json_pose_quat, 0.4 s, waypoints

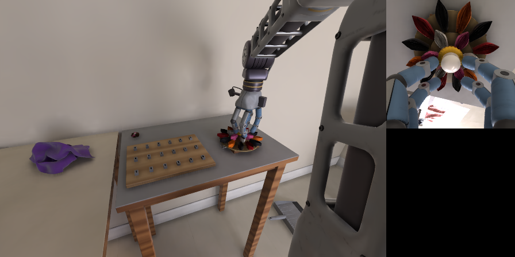R 745 -186 70, 1 -1 -100, 35 -94 1, 33, tips 19 -25 147, 18 25 146, -18 24 147, -18 -24 147. Base. Head -19 28. Camera 327 160 344, 83 -29 -47, -33 -94 0
{"arm": {"position": [0.745, -0.186, 0.070], "rotation": [0.004, 0.984, 0.175, 0.004], "gripper": 0.033, "thumb": [0.019, -0.025, 0.147], "index": [0.018, 0.025, 0.146], "middle": [-0.018, 0.024, 0.147], "ring": [-0.018, -0.024, 0.147]}, "base": [0.000, 0.000, 0.000], "head": [-0.334, 0.489]}

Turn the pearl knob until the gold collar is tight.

{"arm": {"position": [0.755, -0.196, 0.070], "rotation": [0.004, 0.800, 0.600, 0.001], "thumb": [0.019, -0.025, 0.146], "index": [0.018, 0.025, 0.147], "ring": [-0.018, -0.023, 0.146]}, "base": [0.000, 0.000, 0.001]}
